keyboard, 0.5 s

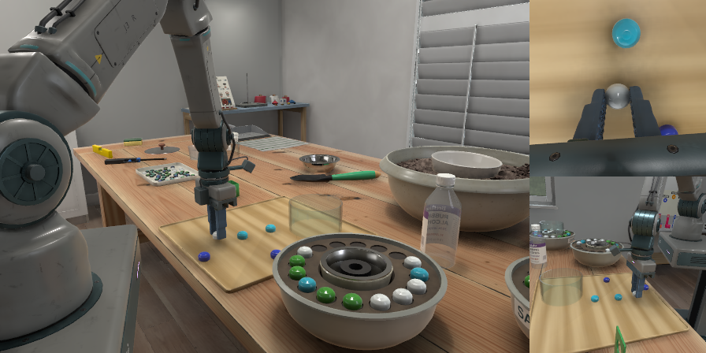R -118 365 844, 0 100 0, 58 0 -82, 24. Camera 398, -1 27 96, 100 2 0

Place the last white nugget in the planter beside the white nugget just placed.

> d65 r53 s61 x23
